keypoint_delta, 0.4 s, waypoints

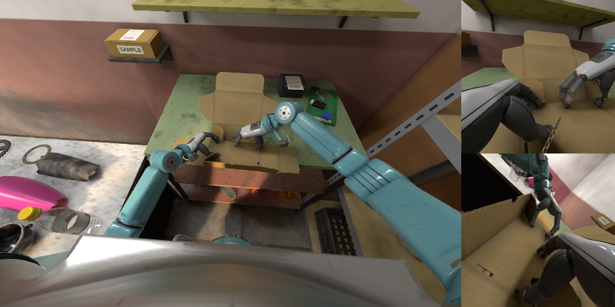R 73 524 376, -2 100 2, -98 -2 20, 79, tips 16 -1 124, 21 96 125, 4 91 125. L -55 519 365, 72 68 12, 2 15 -99, 46, tips 17 -16 124, 21 -77 126, 4 -78 125. Base. Head 4 57. Camera 1339, 0 84 54, 100 0 0

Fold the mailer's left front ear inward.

R503516498489497499519501493t503505501i500500500m500496502 L501517501499501495499500504t497501501i500499500m500500500 B500500500
